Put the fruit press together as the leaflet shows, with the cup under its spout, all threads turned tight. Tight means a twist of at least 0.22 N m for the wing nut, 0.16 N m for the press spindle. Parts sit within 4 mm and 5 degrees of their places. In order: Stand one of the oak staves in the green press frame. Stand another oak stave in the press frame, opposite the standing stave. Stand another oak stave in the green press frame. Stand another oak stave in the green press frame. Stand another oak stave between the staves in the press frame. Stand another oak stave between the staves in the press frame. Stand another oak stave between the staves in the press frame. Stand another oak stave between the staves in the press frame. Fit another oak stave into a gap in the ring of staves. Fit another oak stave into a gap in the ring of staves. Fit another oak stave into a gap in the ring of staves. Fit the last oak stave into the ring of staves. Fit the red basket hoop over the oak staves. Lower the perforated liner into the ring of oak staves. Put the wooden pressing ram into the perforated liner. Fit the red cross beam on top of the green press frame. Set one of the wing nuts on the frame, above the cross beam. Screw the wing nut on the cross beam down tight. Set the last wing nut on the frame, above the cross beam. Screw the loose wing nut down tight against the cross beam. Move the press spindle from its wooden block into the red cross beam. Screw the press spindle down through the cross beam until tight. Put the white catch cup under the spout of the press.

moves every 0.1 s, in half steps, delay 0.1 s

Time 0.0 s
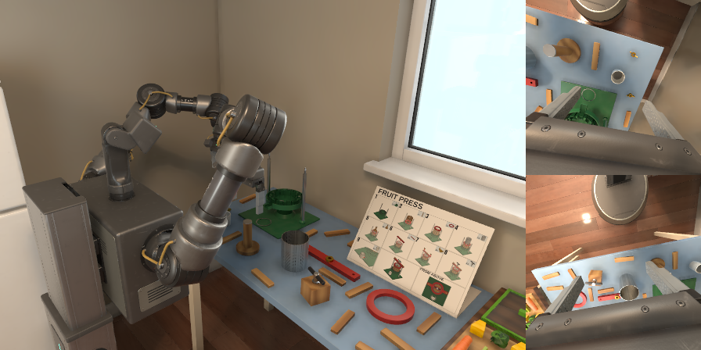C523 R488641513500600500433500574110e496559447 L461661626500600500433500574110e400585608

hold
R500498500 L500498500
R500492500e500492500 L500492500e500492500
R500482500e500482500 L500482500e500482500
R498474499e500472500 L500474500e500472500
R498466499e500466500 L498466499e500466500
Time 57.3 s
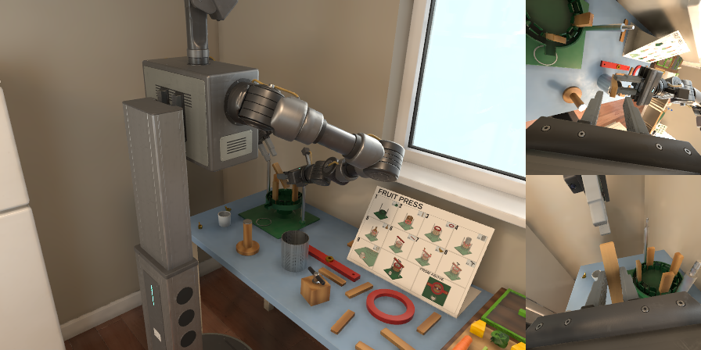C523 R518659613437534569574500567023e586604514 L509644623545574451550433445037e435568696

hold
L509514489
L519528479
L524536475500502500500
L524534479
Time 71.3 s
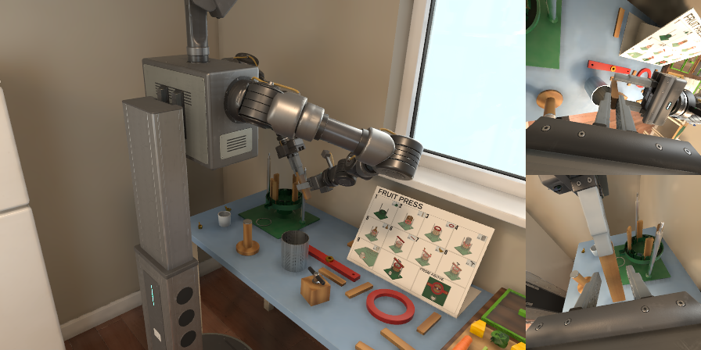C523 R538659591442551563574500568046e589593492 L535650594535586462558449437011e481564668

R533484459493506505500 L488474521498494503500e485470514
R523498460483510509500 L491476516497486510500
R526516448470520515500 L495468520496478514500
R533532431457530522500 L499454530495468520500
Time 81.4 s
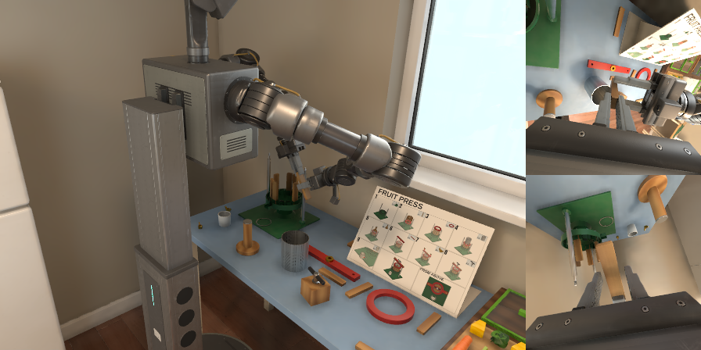C523 R538659591442552563426499432046e587598490 L536650595535585461558448437011e482560667

hold
R499500502
hold
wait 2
R515488481 L492494509
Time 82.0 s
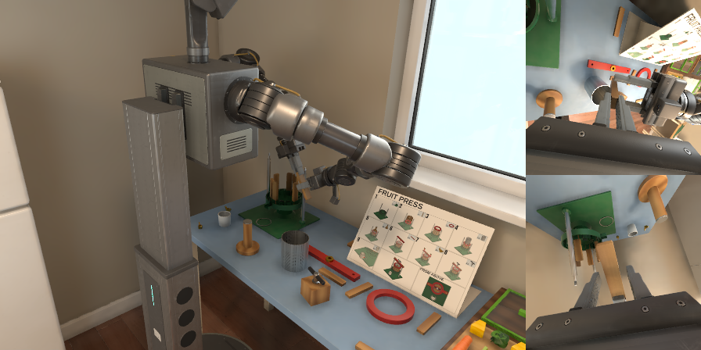C523 R538659592442552563426499432046e587598490 L535650595535585461558448437011e482560667

R529480461 L486488520500498500500
R531490446498500496500 L486488524497492505500
R523510437493500492500 L488492521496482511500
R522528422488498489500 L491496523496470519500
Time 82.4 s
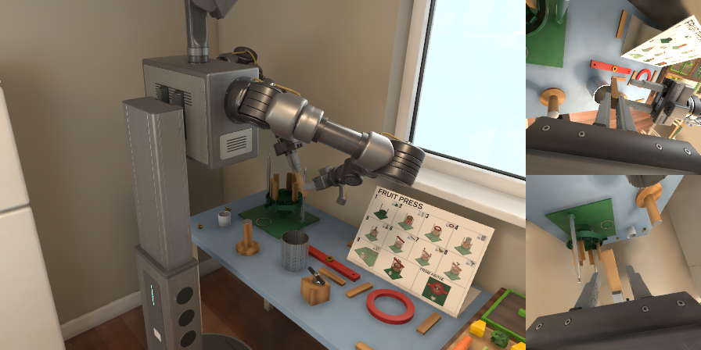C523 R543658584443554562426500432046e587594484 L533649598534586461561448440011e479559670

R527538409486498485500 L491498527495460525500
R529548394482498483500 L490500533495454529500e497480501
R531554382481500480500e482466434 L489500540495448529500
R532556377481498480500 L485498542496446528500
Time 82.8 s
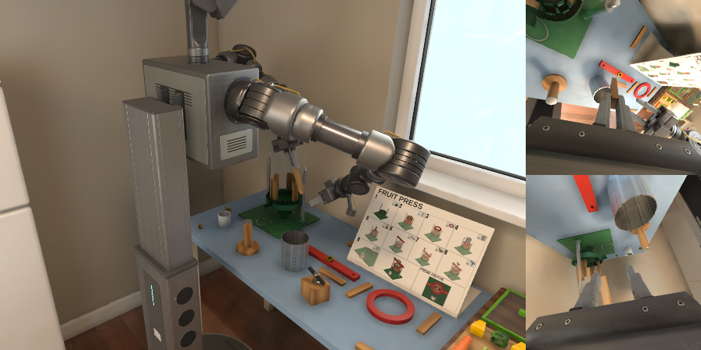C523 R548666565449566555427501432046e584589473 L531649604529590467583459462011e479556671

R533554376480498479500 L485496542496446528500
R532556373479498481500 L486498545497444529500
R533556374479500481503 L487498546498442527500
R534556377479498481500 L488498544499442525500
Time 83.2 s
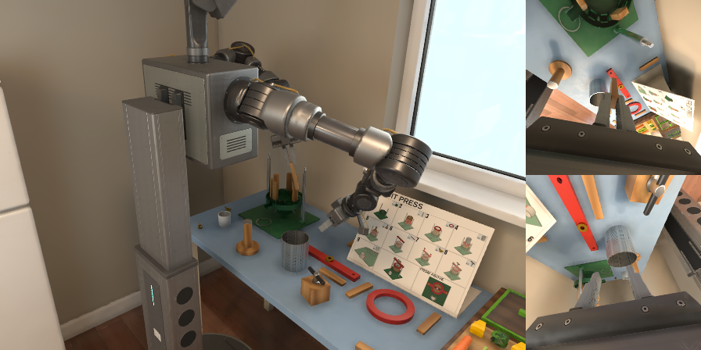C523 R555677540458579545428502431046e580583460 L529648613523594475597476499011e477554671

R534554377480498479500 L487498543500442523500
R533552376480498479500 L487498543500442523500e498484499
R533552376479498481500 L487498543501442522500e498484499
R535554375479498481500 L487498543504442521500e502490497
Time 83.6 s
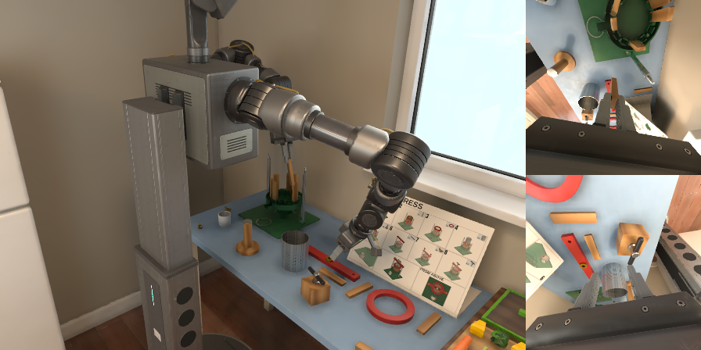C523 R563689512471590532429502430049e574579450 L526648623515598484590494542011e476551672

R535554375479498481500 L487498543505440519500
R535552375480498479500 L488498544506440517500
R534552374480498479500 L486498545507440516500
R534550374480498479500 L486498540508442514500
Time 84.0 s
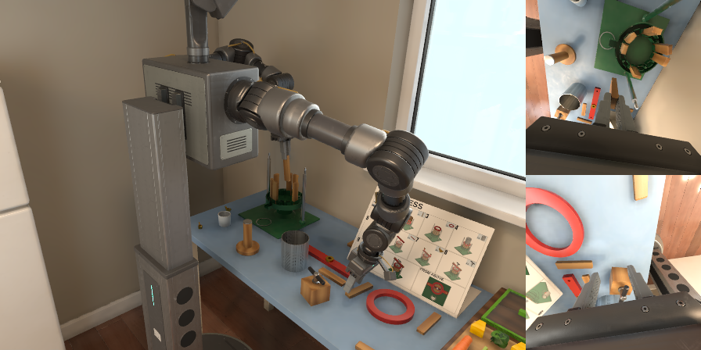C523 R570700486483597518430501428049e570577446 L523647631507599492566501575011e476551672

R534550377479498481500 L489498535508444514500
R531546386480500482500 L492500526509452512500
R528544399482500483500 L494502518508460509500e511496488
R522540418485498487500 L494510515504476505500
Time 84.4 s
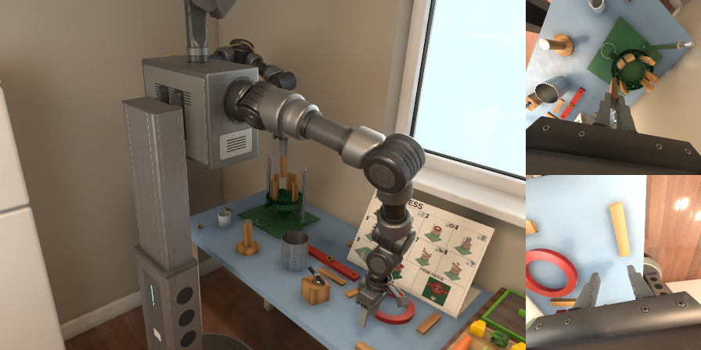C523 R576709463495600505431500428049e569580445 L522647637501600499536500593011e478551671

R517540438490498490500 L495518516
R509544464494500494500e509536521 L496528514
R503548483 L498530508
R504534498 L498520503
